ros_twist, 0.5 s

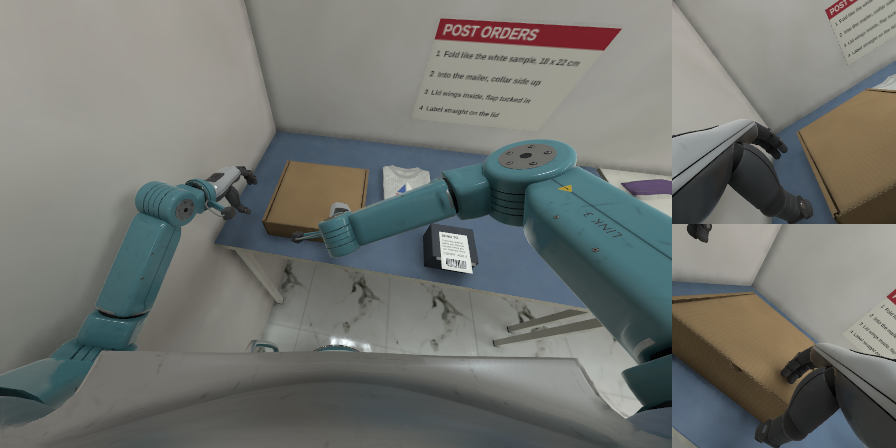R 453 6 89, 10 7 -99, 98 -16 8, 70, tips 15 4 125, 21 90 125, 4 89 125. L 513 239 164, 28 -21 -94, -96 4 -29, 71, tips 15 -4 125, 21 -89 125, 5 -90 126. Base. Camera 116 1 621, 56 1 -83, 1 -100 0

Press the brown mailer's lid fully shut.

right_twist: {linear: {x: 0.002, y: 0.000, z: 0.008}, angular: {x: -0.01, y: -0.01, z: 0.00}}
right_gripper: {position: 0.071}
right_thumb: {thumb_x: 0.000, thumb_y: 0.000, thumb_z: 0.000}
right_index: {index_x: 0.000, index_y: 0.000, index_z: 0.000}
right_middle: {middle_x: 0.000, middle_y: 0.000, middle_z: 0.000}
left_twist: {linear: {x: 0.000, y: 0.000, z: 0.000}, angular: {x: 0.00, y: 0.00, z: 0.00}}
left_gripper: {position: 0.071}
left_thumb: {thumb_x: 0.000, thumb_y: 0.000, thumb_z: 0.000}
left_index: {index_x: 0.000, index_y: 0.000, index_z: 0.000}
left_middle: {middle_x: 0.000, middle_y: 0.000, middle_z: 0.000}
cmd_vel: {linear: {x: 0.000, y: 0.000}, angular: {z: 0.000}}
